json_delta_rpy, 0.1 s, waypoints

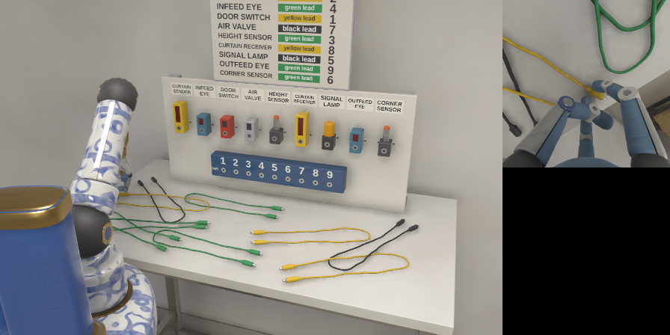R 583 89 22, -1 11 -99, 1 99 10, 28, tips 0 28 103, 17 9 147, -17 9 147. Base. Camera -870 -381 781, 91 2 -41, 2 -100 -2

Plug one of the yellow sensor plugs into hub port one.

{"arm": {"position": {"x": 0.0, "y": -0.1, "z": -2.0}, "grip": 0.19, "thumb": {"thumb_x": 0.0, "thumb_y": -0.4, "thumb_z": 0.3}, "index": {"index_x": 0.5, "index_y": 0.1, "index_z": 0.1}, "middle": {"middle_x": -0.5, "middle_y": 0.1, "middle_z": 0.1}}, "base": {"forward": 0.3, "left": 0.2, "turn_left": 0.0}}
